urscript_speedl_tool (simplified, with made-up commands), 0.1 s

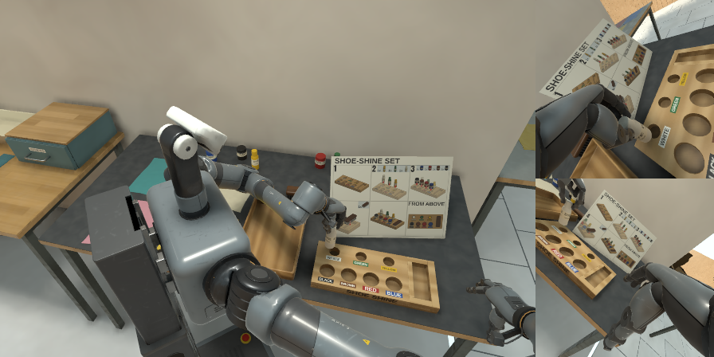R 509 819 408, 2 98 17, 7 -17 98, 96, tips 17 -13 122, 29 106 123, 6 107 125, -18 107 121. L 182 842 716, 0 100 0, -76 -1 -65, 18, tips 17 -30 124, 25 -65 124, 6 -64 124, -14 -43 56. Base. Camera 994, -2 66 75, 100 3 0

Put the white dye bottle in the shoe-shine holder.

right: speedl(in_tool([0.000, 0.000, 0.000, 0.00, 0.00, 0.00]), a=5)
right: rq_move(0)
right: set_thumb([0.000, 0.000, 0.000])
right: set_index([0.000, 0.000, 0.000])
right: set_middle([0.000, 0.000, 0.000])
right: set_ring([0.000, 0.000, 0.000])
left: speedl(in_tool([0.052, -0.003, 0.025, 0.00, 0.00, 0.00]), a=5)
left: rq_move(247)
left: set_thumb([0.008, 0.000, -0.009])
left: set_index([0.000, 0.000, 0.000])
left: set_middle([0.000, 0.000, 0.000])
left: set_ring([0.000, 0.000, 0.000])
set_base([0.000, 0.000, 0.00])
